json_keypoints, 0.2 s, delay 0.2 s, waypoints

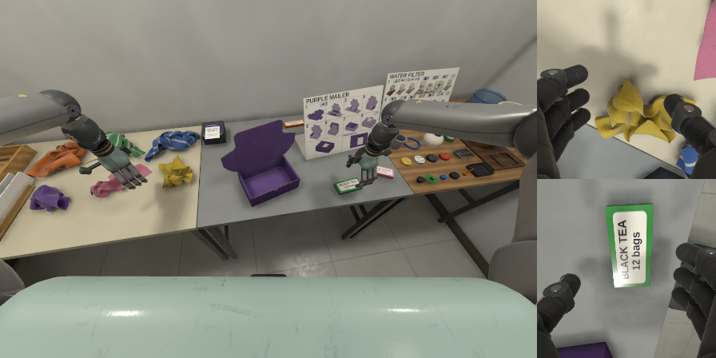R 580 -377 922, 1 0 -100, -95 -31 0, 87, tips 0 -53 145, 23 52 146, 0 52 146, -23 52 146. L 528 530 977, 1 -1 -100, 76 65 0, 70, tips 0 45 145, 23 -43 147, 0 -43 147, -23 -43 147. Base. Head 0 56. Camera 127 1 1554, 56 0 -83, 0 -100 0
{"right": {"points": [579.0, -376.6, 1041.6, 630.6, -360.2, 921.9, 528.6, -393.6, 921.4], "thumb": [0.0, -53.3, 144.7], "index": [23.0, 51.9, 146.4], "middle": [0.0, 51.8, 146.3], "ring": [-23.0, 51.8, 146.3]}, "left": {"points": [526.9, 531.5, 1097.1, 562.1, 559.2, 977.0, 494.2, 500.6, 977.1], "thumb": [0.0, 44.9, 145.0], "index": [23.0, -42.7, 146.6], "middle": [0.0, -42.5, 146.7], "ring": [-23.0, -42.6, 146.9]}, "base": [0.0, 0.0, 0.000], "head": [0.003, 0.976]}

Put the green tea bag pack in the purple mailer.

{"right": {"points": [577.5, -389.5, 1038.5, 629.7, -373.3, 918.9, 527.4, -406.7, 918.2], "thumb": [0.0, -53.7, 144.7], "index": [23.0, 52.3, 146.4], "middle": [0.0, 52.1, 146.3], "ring": [-23.0, 52.2, 146.3]}, "left": {"points": [528.6, 537.3, 1097.1, 563.8, 565.8, 977.3, 496.3, 507.1, 976.9], "thumb": [0.0, 43.9, 145.3], "index": [23.0, -43.1, 146.6], "middle": [0.0, -42.9, 146.7], "ring": [-23.0, -42.9, 146.9]}}
